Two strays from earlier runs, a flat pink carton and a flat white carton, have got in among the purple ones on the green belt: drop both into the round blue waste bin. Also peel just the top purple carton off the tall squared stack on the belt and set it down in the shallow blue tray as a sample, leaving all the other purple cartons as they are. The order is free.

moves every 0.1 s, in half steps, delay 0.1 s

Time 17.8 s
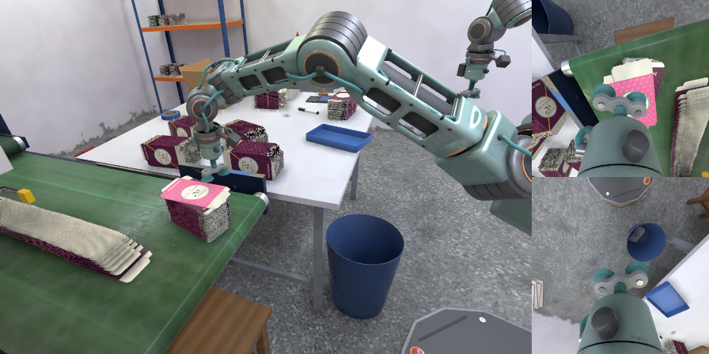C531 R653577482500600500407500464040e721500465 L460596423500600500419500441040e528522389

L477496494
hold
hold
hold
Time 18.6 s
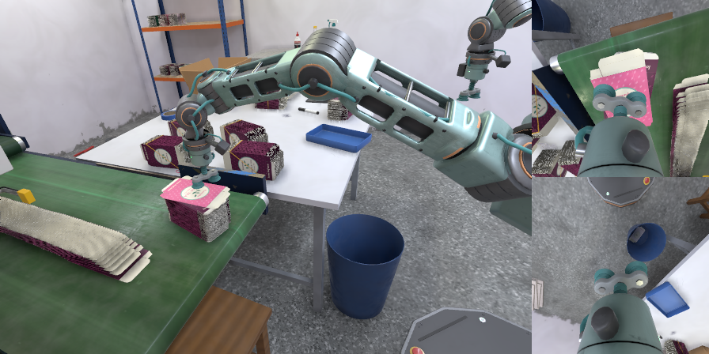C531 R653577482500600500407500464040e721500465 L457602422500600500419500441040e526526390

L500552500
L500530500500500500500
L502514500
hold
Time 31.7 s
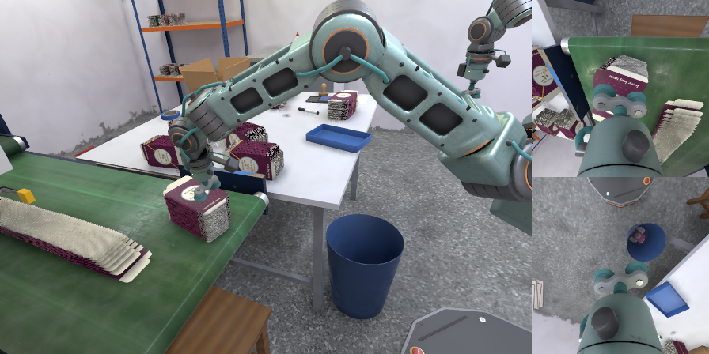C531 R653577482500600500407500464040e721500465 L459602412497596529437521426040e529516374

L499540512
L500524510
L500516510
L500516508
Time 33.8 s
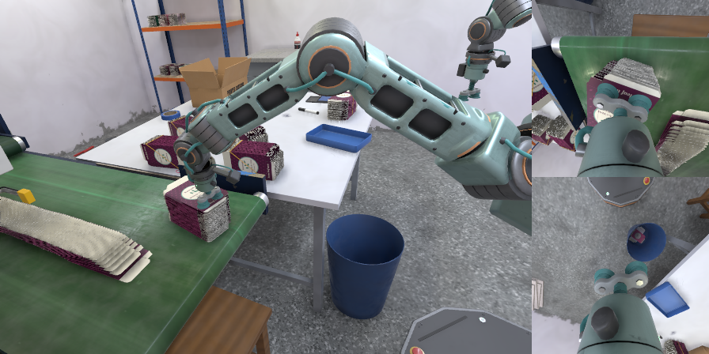C531 R653577482500600500407500464040e721500465 L459610416499596527437520425000e526520377

L500480500494500490500
L500478500496500493500
L504468501497500493500
L509458498499500496500
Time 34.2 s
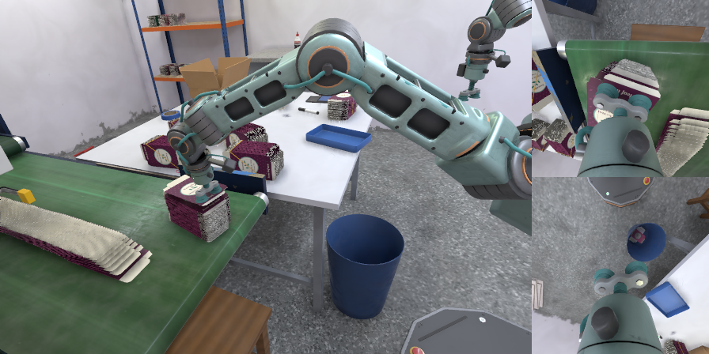C531 R653577482500600500407500464040e721500465 L459606416505597522439520424000e526521379

L511458496
L511466496
L506478499
hold
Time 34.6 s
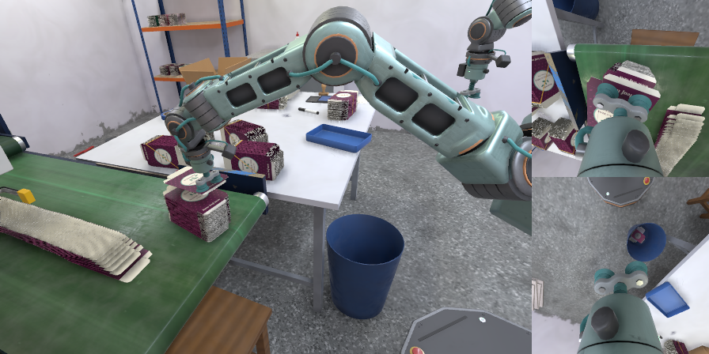C531 R653577482500600500407500464040e721500465 L461597415507598521439521424000e529516378

hold
hold
L514498510
L531496524
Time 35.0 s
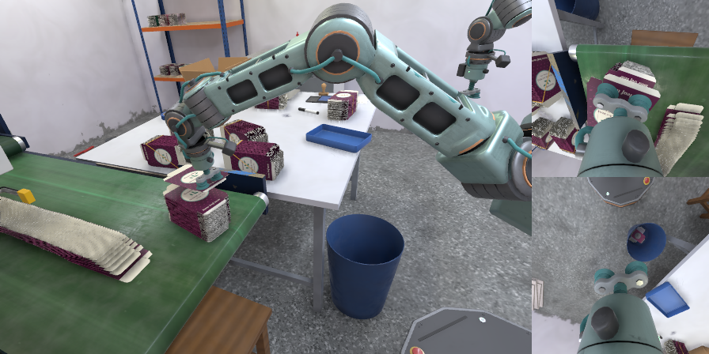C531 R653577482500600500407500464040e721500465 L461596415507598521439521424000e529516378

L552492541
L568492553502500500500
L580494562
L585496565504500501500
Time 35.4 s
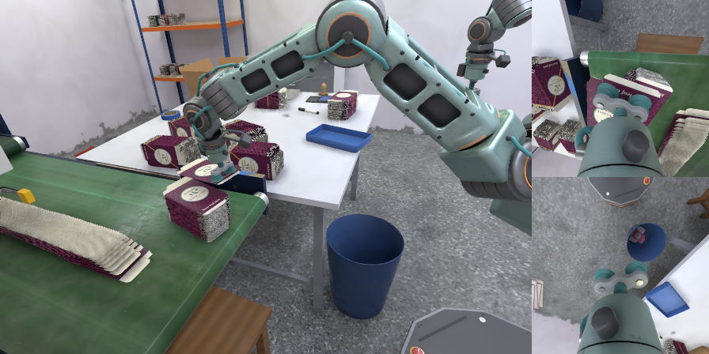C531 R653577482500600500407500464040e721500465 L474595425507598521439521424000e537508382

L585498567503502503500
L585500567
L587502568504500501500
L587504566
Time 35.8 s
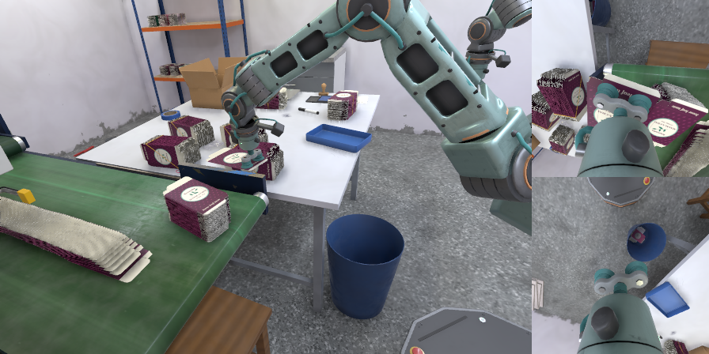C531 R653577482500600500407500464040e721500465 L492595439505598522438520424000e546501387

L585506565504502501500
L585508567
L587508568504500501500
L587508568504500501500
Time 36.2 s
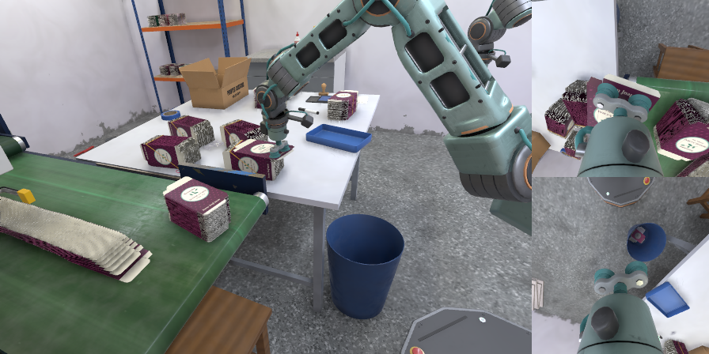C531 R653577482500600500407500464040e721500465 L509596451504597523437520425000e552499392

L587508568
L585508567504502501500
L585510567
L585510567
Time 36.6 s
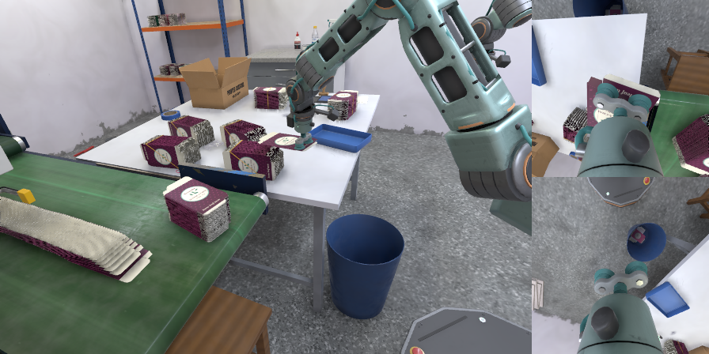C531 R653577482500600500407500464040e721500465 L530599467503597524437521425000e561497402

L585510567504500501500
L585510567
L582512569504502501500
L580514572503502503500
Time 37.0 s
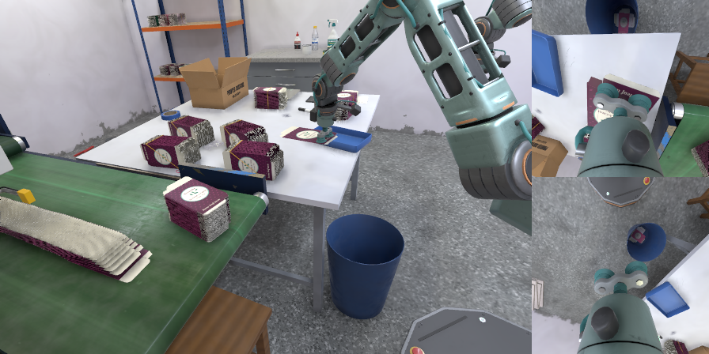C531 R653577482500600500407500464040e721500465 L548601482503597525436521426000e570499412

L577518576
L576520578504500501500
L572524577
L568526578504502501500
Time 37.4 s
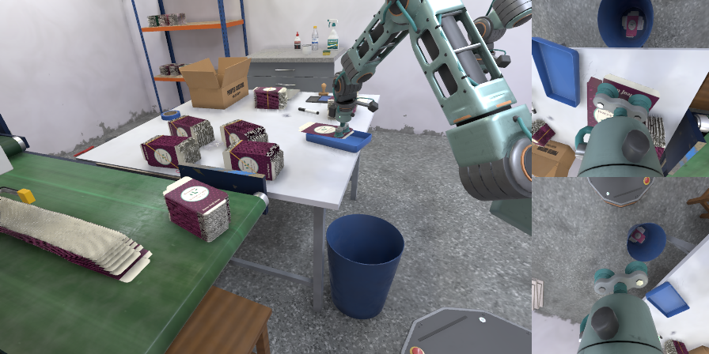C531 R653577482500600500407500464040e721500465 L563604496501597525436520426000e576503421

L565528581
L562530586505502503500
L553534589
L546536591
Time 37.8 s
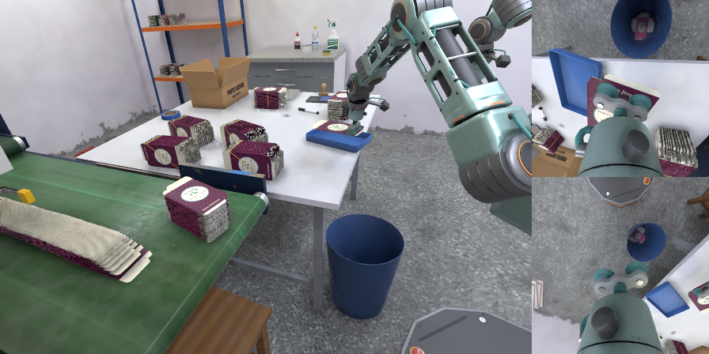C531 R653577482500600500407500464040e721500465 L579611515500596527434520427000e586517437

L533536594504500501500
L522538598506500501500
L512538595
L504536589505502503500
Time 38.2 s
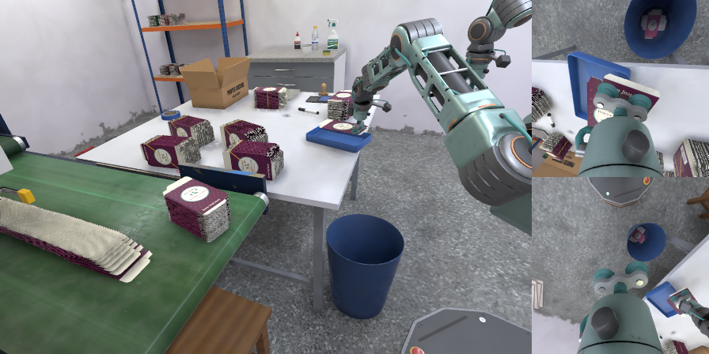C531 R653577482500600500407500464040e721500465 L585619533500596527434521427000e590531447

L498528569
L495520546
L494508523
hold
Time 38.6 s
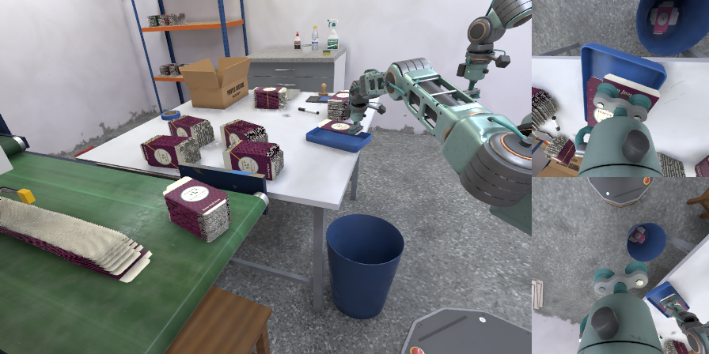C531 R653577482500600500407500464040e721500465 L586625548499596529433521428000e593555455

hold
hold
hold
hold
L498522501
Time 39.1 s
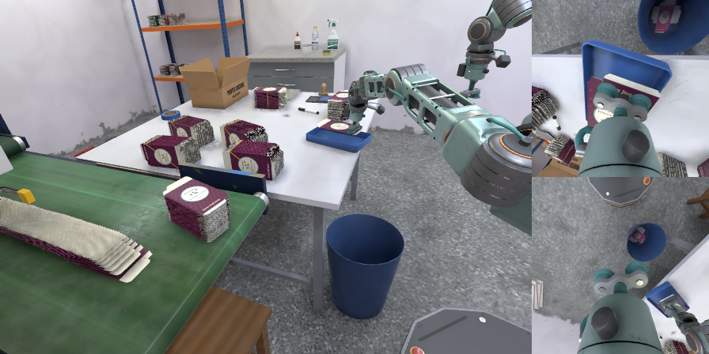C531 R653577482500600500407500464040e721500465 L586625549499596529433521428000e593555455

L497544503502498500500
L497566503
L499574504
L500560502
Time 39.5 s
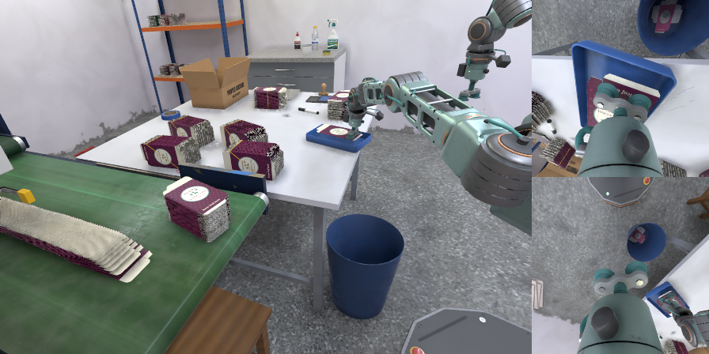C531 R653577482500600500407500464040e721500465 L585635549499596529434521428000e593565456

L500538500
L500514500
hold
hold
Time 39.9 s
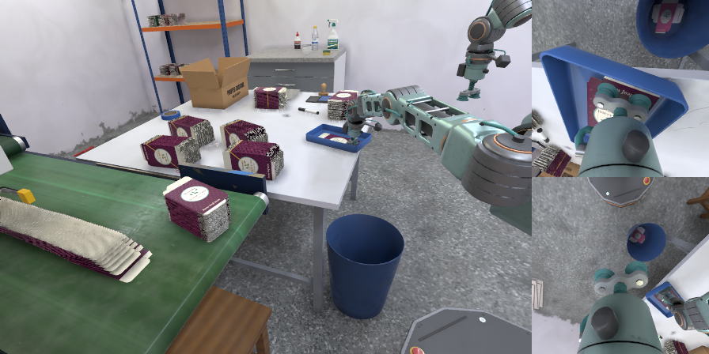C531 R653577482500600500407500464040e721500465 L585642549498596529434521428000e593569456

L500502502500500500530
hold
L500500500500500500500
hold
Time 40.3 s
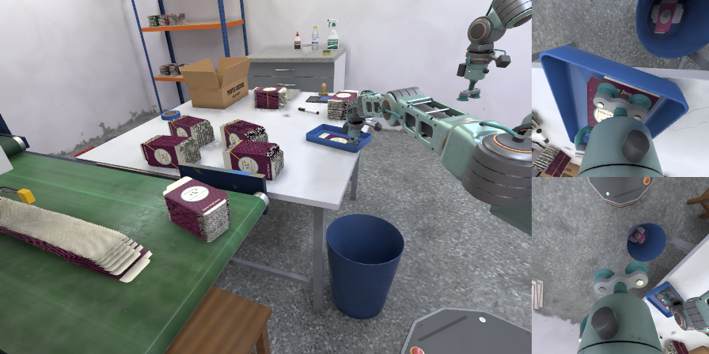C531 R653577482500600500407500464040e721500465 L585642549498596529434520428040e593570456

hold
L500502502
hold
hold
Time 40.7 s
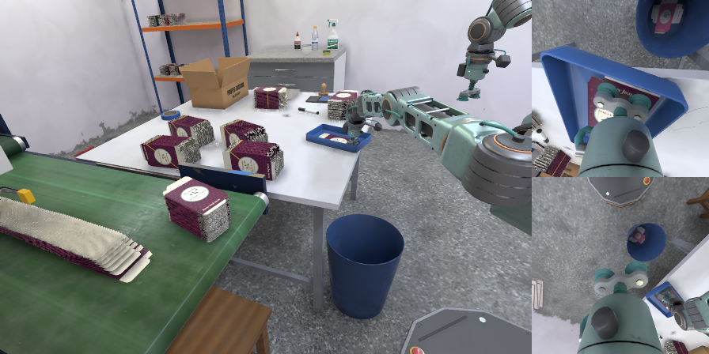C531 R653577482500600500407500464040e721500465 L585642549498596529434521428040e593570456

hold
hold
L500498500
L500484498
L501464496
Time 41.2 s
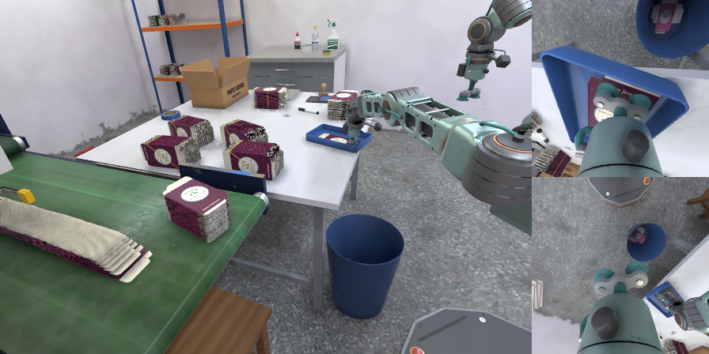C531 R653577482500600500407500464040e721500465 L586641549498596529434521428040e593569456

L500434492
L500412484
L503404472
L505410462
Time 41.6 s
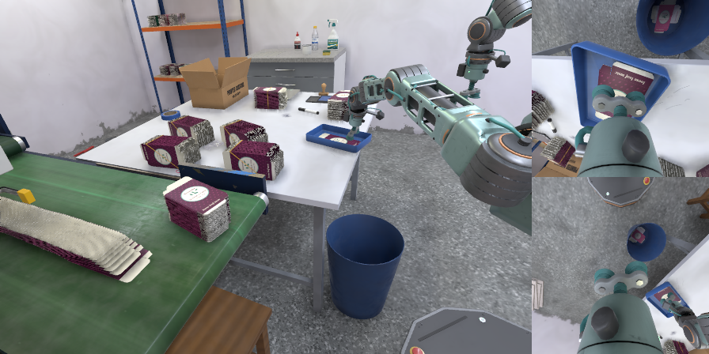C531 R653577482500600500407500464040e721500466 L586625546498596529434521428040e592549454

L503430468
L502452476
L501478488
hold
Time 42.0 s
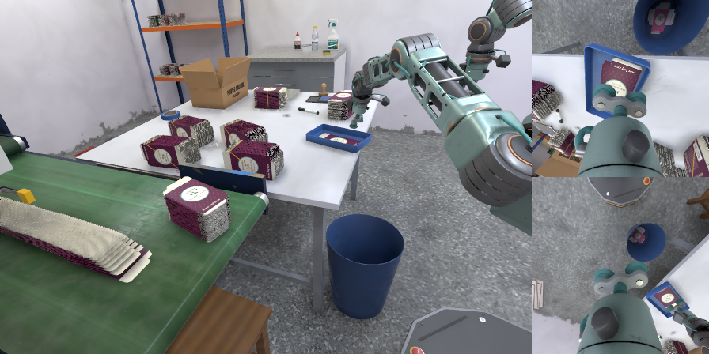C531 R653577482500600500407500464040e721500465 L586614540498596529434521428040e592537450

hold
hold
hold
hold
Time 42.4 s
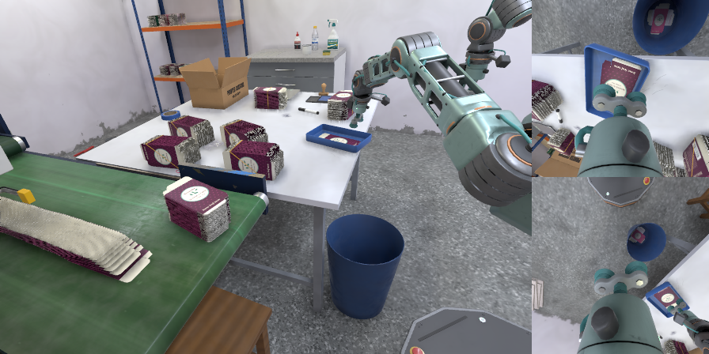C531 R653577482500600500407500464040e721500465 L586614540498596529434521428040e592536449

hold
hold
hold
hold
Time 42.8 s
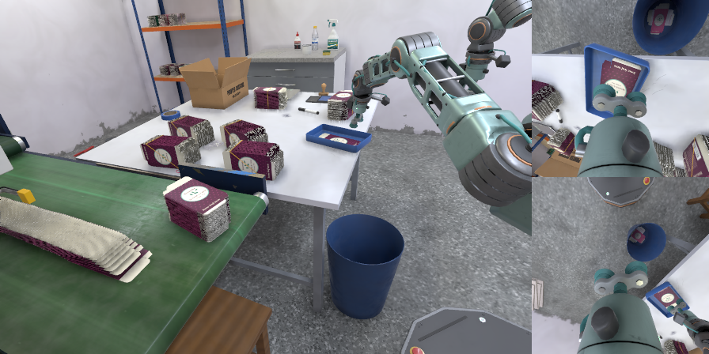C531 R653577482500600500407500464040e721500465 L586614540498596529434521428040e592536449

hold
hold
hold
hold
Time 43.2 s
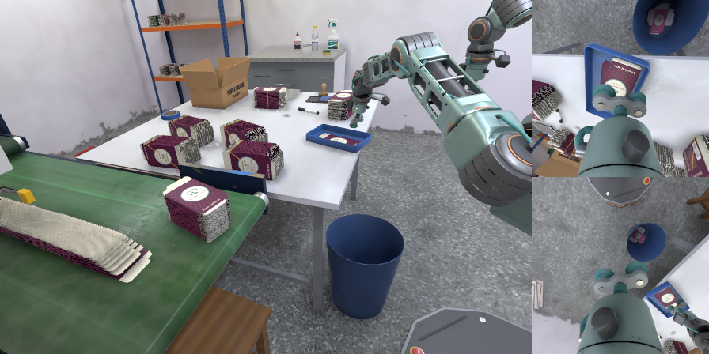C531 R653577482500600500407500464040e721500465 L586614540498596529434521428040e592536449

done
